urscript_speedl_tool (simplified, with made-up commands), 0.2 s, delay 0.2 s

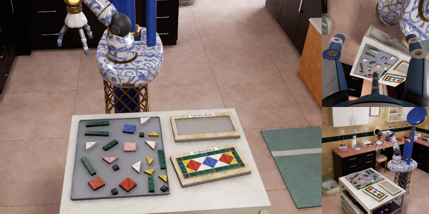R -341 857 1555, 0 100 0, 100 0 2, 142, tips 0 -82 147, 71 41 147, -71 41 147. Base. Camera 2001, 1 61 79, 100 -1 0

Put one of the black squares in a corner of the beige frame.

speedl(in_tool([0.000, 0.000, 0.000, 0.00, 0.00, 0.00]), a=5)
rq_move(0)
set_thumb([0.000, 0.000, 0.000])
set_index([0.000, 0.000, 0.000])
set_middle([0.000, 0.000, 0.000])
set_base([0.168, 0.035, 0.08])
